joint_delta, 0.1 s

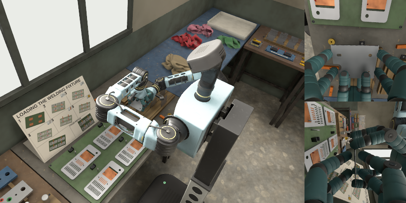R joints 36 59 -68 100 -15 51 64, 402 -68 164, 0 100 0, 0 0 100, 9, tips 19 -13 130, 19 13 131, -19 13 131, -19 -13 131. L joints 92 11 -96 97 -89 82 88, 401 -46 169, 0 -3 -100, 100 5 0, 72, tips 19 43 131, 19 -45 131, -19 -40 131, -19 43 131. Torso joints 766. Base. Camera -126 741 1139, 35 -62 -70, -81 -57 10

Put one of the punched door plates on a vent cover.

R500501500502500499501504t500498501i500502500m500502500r500498500 L500500500500500500500485t500497500i500505500m500503500r500495500 B500500500
